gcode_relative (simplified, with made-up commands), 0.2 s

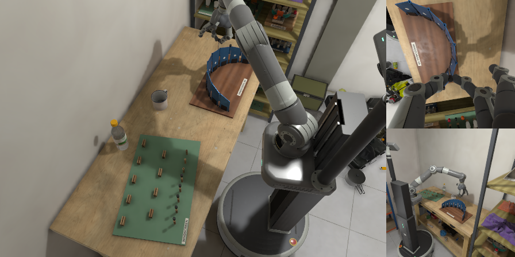R 422 -577 283, 7 -2 -100, 91 -41 8, 6, tips 0 -16 175, 30 95 176, 0 13 178, -30 95 176. Base. Camera 361 697 1338, 9 -55 -83, -99 -15 0

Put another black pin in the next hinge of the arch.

G91 G1 X-4.7 Y-38.5 Z-6.4 A0.1 B-0.3 C-1.3 S0.0
